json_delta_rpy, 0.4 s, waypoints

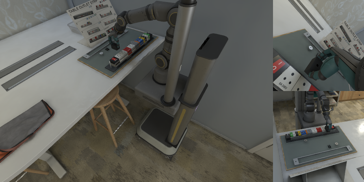R 425 56 1110, 0 0 -100, 100 -1 0, 46, tips 13 10 104, 17 68 105, 3 68 105. Base. Camera -219 618 1607, 42 -48 -77, -80 -59 -6

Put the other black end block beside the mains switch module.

{"arm": {"position": {"x": -46.9, "y": 106.5, "z": -1.0}, "rotation": {"roll": 0.3, "pitch": 0.3, "yaw": 0.0}, "grip": 0.39, "thumb": {"thumb_x": 0.8, "thumb_y": 31.0, "thumb_z": -8.0}, "index": {"index_x": -0.1, "index_y": -19.9, "index_z": -3.9}, "middle": {"middle_x": 0.5, "middle_y": -12.6, "middle_z": -2.9}}, "base": {"forward": 0.2, "left": -0.2, "turn_left": 0.0}}
